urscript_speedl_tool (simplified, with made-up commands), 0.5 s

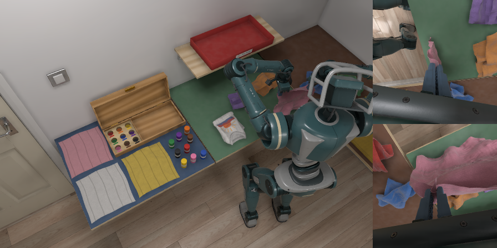R 724 1336 1114, -9 98 20, -93 -1 -36, 9. L 536 1316 1050, 13 99 1, -10 1 100, 2. Base. Camera 1570, 2 84 54, 100 -2 0

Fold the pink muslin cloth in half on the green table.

right: speedl(in_tool([-0.064, -0.001, 0.049, 0.00, 0.00, 0.00]), a=5)
right: rq_move(245)
left: speedl(in_tool([0.022, 0.070, 0.032, 0.00, 0.00, 0.00]), a=5)
left: rq_move(254)
set_base([0.000, 0.000, 0.000])
